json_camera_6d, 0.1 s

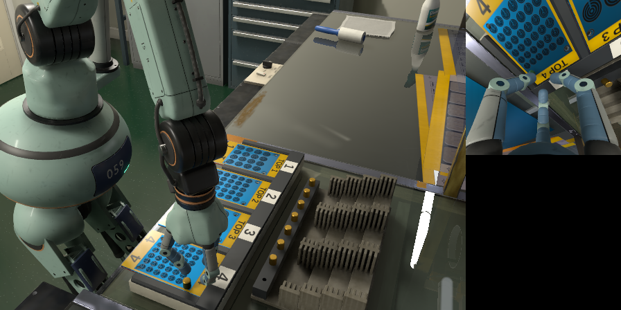R -56 188 742, 0 83 56, 100 2 -2, 27, tips 0 -22 146, 18 11 146, -19 10 147. Base. Camera 1428, 1 -82 -57
{"arm": {"position": [-0.056, 0.188, 0.742], "rotation": [0.025, -0.559, 0.829, 1.000, 0.015, -0.020], "gripper": 0.027, "thumb": [0.000, -0.022, 0.146], "index": [0.018, 0.011, 0.146], "middle": [-0.019, 0.010, 0.147]}, "base": [0.000, 0.000, 0.000]}

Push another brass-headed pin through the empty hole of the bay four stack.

{"arm": {"position": [-0.002, 0.173, 0.756], "rotation": [0.182, -0.552, 0.814, 0.983, 0.105, -0.148], "gripper": 0.028, "thumb": [0.000, -0.022, 0.146], "index": [0.020, 0.012, 0.147], "middle": [-0.019, 0.011, 0.147]}, "base": [0.000, 0.000, 0.000]}
